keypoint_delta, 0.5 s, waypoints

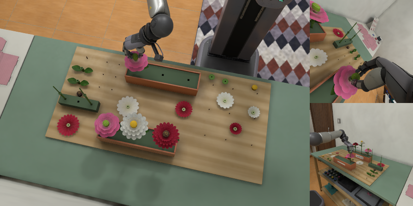R -87 887 488, 0 100 1, -100 0 9, 16, tips 13 22 105, 20 51 106, 6 51 106, -9 35 50. Base. Camera 1859, -1 95 32, 100 1 0

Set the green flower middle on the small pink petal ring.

R500508500485501500516501498t501507498i499495499m500498499r500500500
